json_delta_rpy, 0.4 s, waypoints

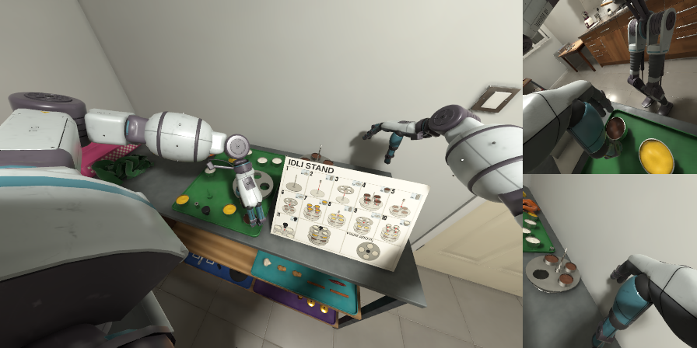R 960 104 194, 11 18 -98, 52 83 21, 119, tips 21 -14 152, 30 130 154, 6 130 154. L 410 341 70, 0 1 -100, 29 96 1, 66, tips 21 -15 153, 34 -101 155, 9 -101 154. Base. Head 42 43. Camera 161 56 629, 54 49 -69, 67 -74 0

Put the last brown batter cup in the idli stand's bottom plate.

{"right": {"position": {"x": -0.3, "y": -0.2, "z": 0.3}, "thumb": {"thumb_x": -0.2, "thumb_y": 0.2, "thumb_z": 0.0}, "index": {"index_x": 0.1, "index_y": -0.2, "index_z": 0.1}, "middle": {"middle_x": -0.1, "middle_y": -0.1, "middle_z": 0.1}}, "left": {"position": {"x": -0.1, "y": -3.1, "z": -27.2}, "rotation": {"roll": -0.1, "pitch": 0.1, "yaw": 0.0}, "grip": 0.56, "thumb": {"thumb_x": -0.3, "thumb_y": 0.2, "thumb_z": 0.0}, "index": {"index_x": 0.0, "index_y": 0.1, "index_z": 0.0}, "middle": {"middle_x": 0.0, "middle_y": -0.3, "middle_z": 0.1}}, "head": {"pan": 0.0, "tilt": -0.1}}
